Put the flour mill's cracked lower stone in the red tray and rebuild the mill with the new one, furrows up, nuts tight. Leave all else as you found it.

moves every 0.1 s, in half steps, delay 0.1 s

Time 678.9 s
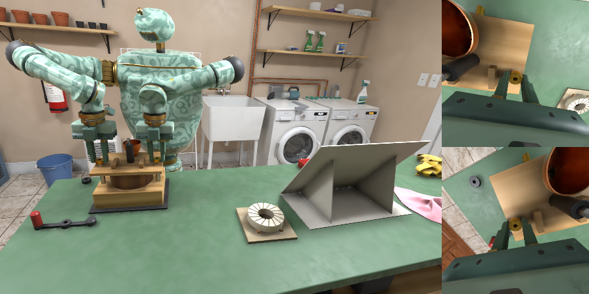C523 R408585413500600500600500509027e345511444 L451586422500600500599500510025e509513461

hold
R500500500500500500514 L500496503500500500515
R500500500500508500500 L500494503500508500500
R500500500499546501500 L500494503500548500500
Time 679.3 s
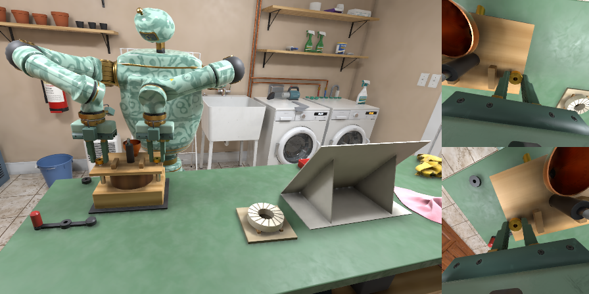C523 R408585413500600500599500510028e345511444 L451586422500600500599500511030e509513461

R501498501499588501500 L500498503500590500500
R501498501500610500500 L500500500500610500500
R499498501499614499500 L500500500500614500500
R499500501499612499500 L500500500499612499500
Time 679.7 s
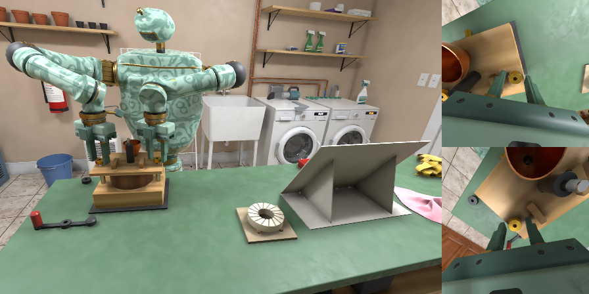C523 R409585413500600500591500458041e345513443 L451586422500600500591500458040e511518461

R499500501500614500500e497504500 L500500503499614499500
R500500500500614500500 L500500503500612500500
R501498501500614500500 L501500501501614499500
R501498501500612500500 L500500500499614499500
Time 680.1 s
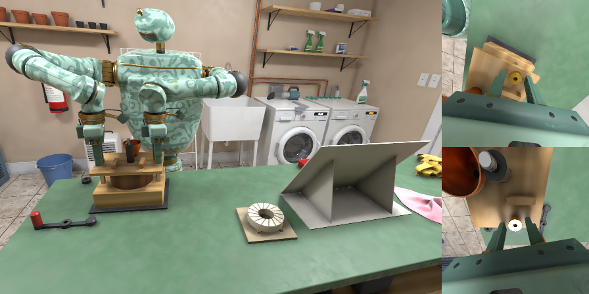C523 R408585413500600500530500405041e345514443 L451586422499600500531500405040e513526460

R500498500499612501500 L499500501499612499500
R501500501497614500500 L499500501500612500500
R500500503497614500500 L500500500500614500500
R499498501500614500500 L500500500500614500500
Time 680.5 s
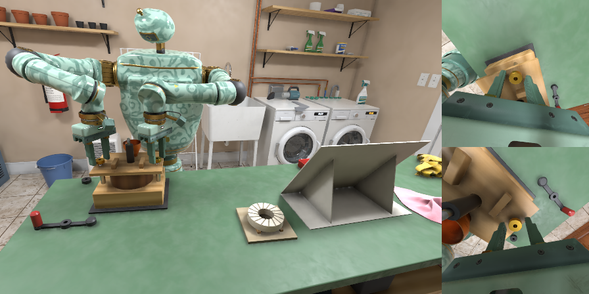C523 R409585413500600500441500419041e344518443 L451586422500600501441500419040e512535460

R499500501500612500500 L500500503499612499500
R500500500499612499500 L500500503499612499500
R501500501500614500500 L499500501500612500500
R501498501500614500500 L500500500500614500500
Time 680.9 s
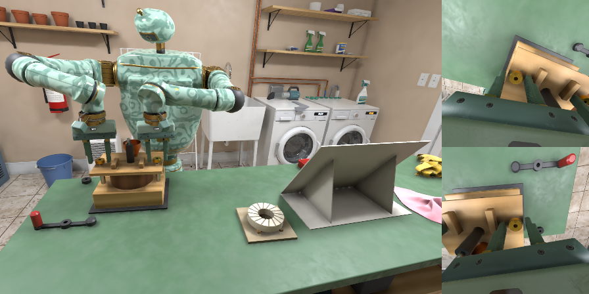C523 R408585413500600500401500488041e343521443 L451586422500600500401500488040e511541461

R501498501500614500500 L501500501500614500500e489538506
R499500501499612501500 L500500503500612500500
R499500501499612501500 L499500501500612500500
R500500500500614500500 L500500500500614500500
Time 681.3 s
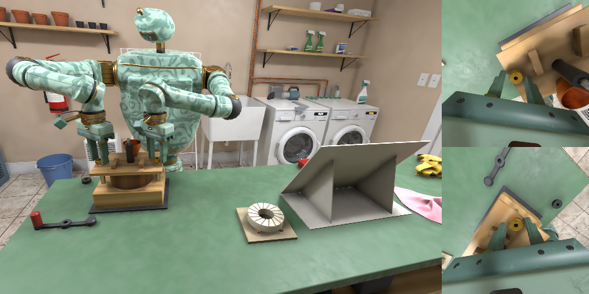C523 R408585413500600500424500565041e343525443 L451586422500600500424500565040e509548462

R501500501499606499460 L500500500500606500460
R500500503500566500500 L500500503499566499500
R500500503500518500500 L500502503500518500500
R500500500500458500500 L500500503500458500500e504496499
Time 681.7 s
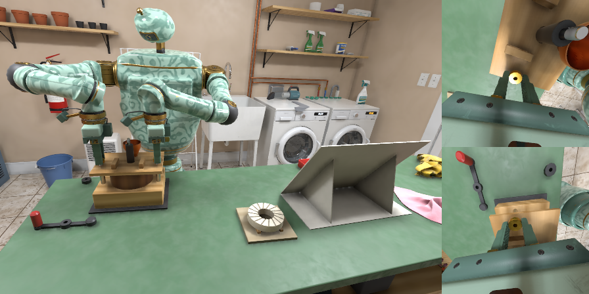C523 R409585413500600500475500597027e342527443 L451586422500600500475500597026e507552463

R500500500500410500500 L500500503500410500500
R500500500500390500500 L499500501500388500500
R500500500500386500500 L500500500500384500500
R500500500500386500500 L500500500500384500500
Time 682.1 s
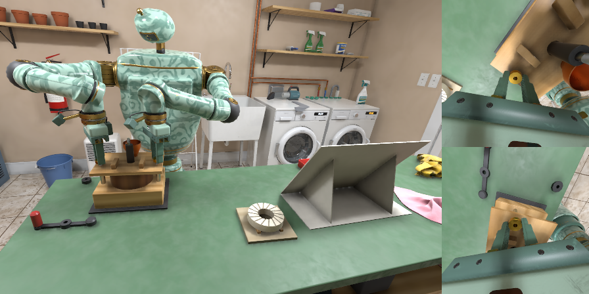C523 R408585413500600500430500572027e342525443 L451586422500600500431500572026e509549462

R500500500500386500500 L500500500500386500500e511470497
R500500500500386500500 L500500500500386500500
R501500499500388500500 L500500500500386500500
R501500499500386500500 L501500501500386500500
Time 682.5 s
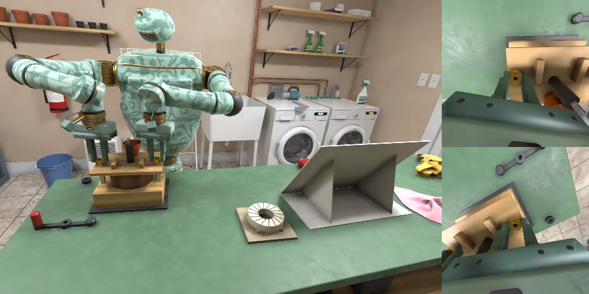C523 R408585413500600500400500497027e343521443 L451586422500600500400500497026e511542461

R501500499500386500500 L501500501500388500500
R501500499500386500500 L501500501500388500500
R501500499500388500500 L501500501500386500500
R501500499500388500500 L501500501500386500500
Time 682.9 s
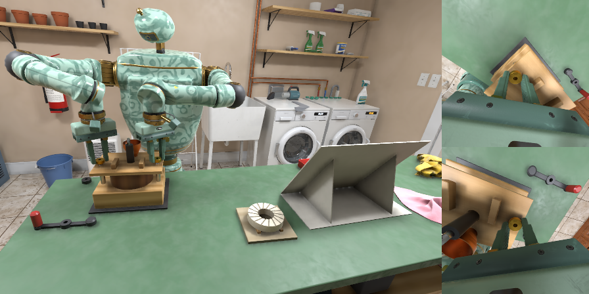C523 R408585413500600500435500424027e343518443 L451586422500600500435500424026e512534460

R501500499500386500500 L501500501500388500500
R503500500500386500500 L501500501500388500500e501474501
R501500501500386500500 L501500501500388500500
R501500501500386500500 L501500501500386500500
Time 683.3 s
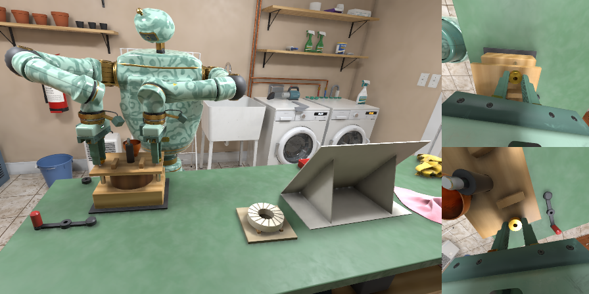C523 R408585413500600500512500401027e344515443 L451586422500600500512500401026e512527460

R501500501501388501500 L501500501500388500500
R501500501501388501500 L501498501500386500500
R501500501500386500500 L503498503500386500500
R501500501500386500500 L501498501501388501500
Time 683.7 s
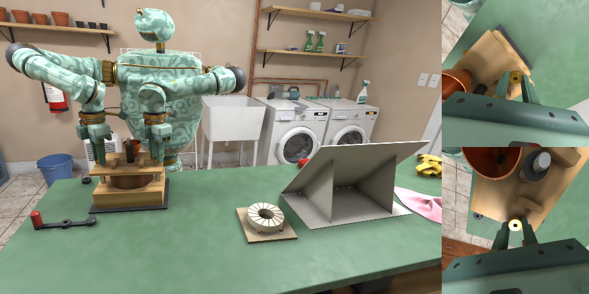C523 R408585413500600500581500442027e345513443 L451586422500600500582500442026e511520460

R500500503501396501500 L501498501501396501500
R500494503501434501500 L500494503500434500500
R500490503500474500500 L500490503500476500500
R500490503 L500490503500496500500
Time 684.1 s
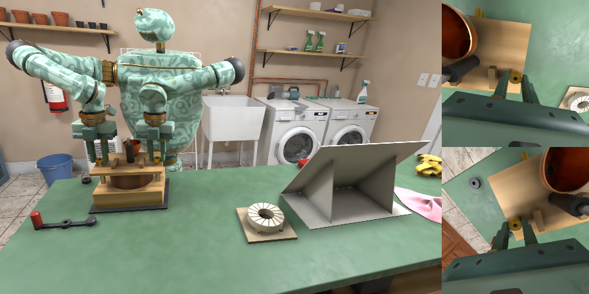C523 R409585413500600500600500508027e346511444 L451586422500600500600500508026e510514461

hold
R500498500
hold
R500498500
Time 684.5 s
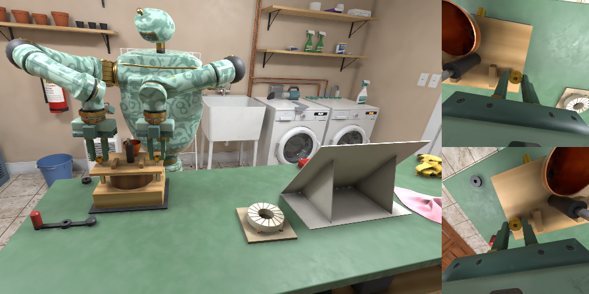C523 R409584413500600500600500510027e345510444 L451585422500600500599500510026e510513461

hold
R500490500 L500490500
R500478500 L501476501
R490470504500502500500 L511466503500502500500
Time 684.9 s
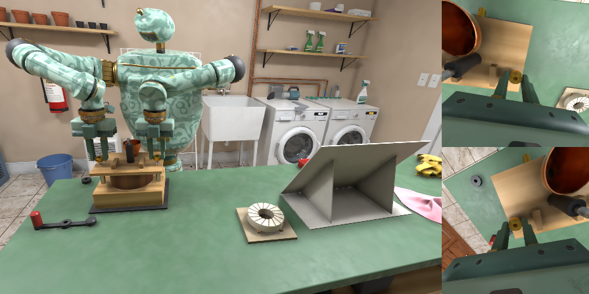C523 R409583413500600500600500510027e345510444 L451583422500600500600500510026e510513461

R475468509500506500500 L531466505500506500500
R456482513500520500500 L557480508500518500500
R439508516500538500500 L581504509500538500500
R432530518500556500500 L593524508500554500500
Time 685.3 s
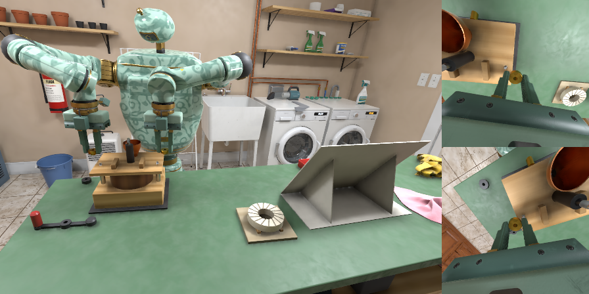C523 R402578414500600499600500500027e340507447 L460578423499600500600501500026e516510464

R431544519501566501500 L596536508501566499500
R435550518501570501500 L591540508500570497500
R438556518500572500500e452534526 L589544509499572499500
R441560515500572500500e459532524 L589546509500572500500
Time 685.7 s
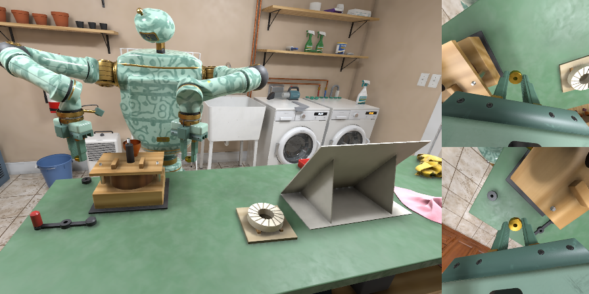C523 R387588418500600500588500453027e328513452 L479586424500600500589500454026e532519470

R446564515500572500500 L588548508500574500500
R449568515500570500500 L586552506499574499500
R451574513500564500500 L585554508499572499500
R458574512500550500500 L585556508499568499500
